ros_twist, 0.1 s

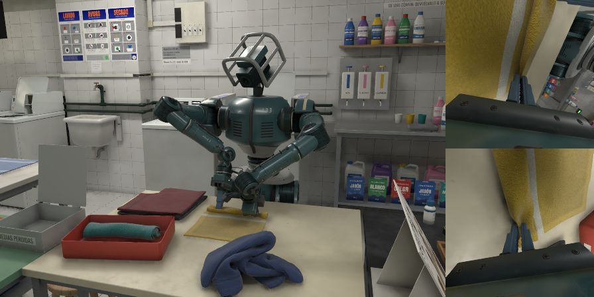R 354 -79 842, 43 -2 -90, 90 -1 43, 8. L 394 75 849, -67 0 -74, -74 -1 67, 4. Base. Camera 1731 385 1397, -93 -30 -22, -30 95 -2

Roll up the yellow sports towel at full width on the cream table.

right_twist: {linear: {x: 0.000, y: 0.000, z: 0.000}, angular: {x: 0.00, y: 0.00, z: 0.00}}
right_gripper: {position: 0.008}
left_twist: {linear: {x: 0.010, y: 0.001, z: 0.006}, angular: {x: 0.00, y: 0.00, z: 0.00}}
left_gripper: {position: 0.000}
cmd_vel: {linear: {x: 0.000, y: 0.000}, angular: {z: 0.00}}
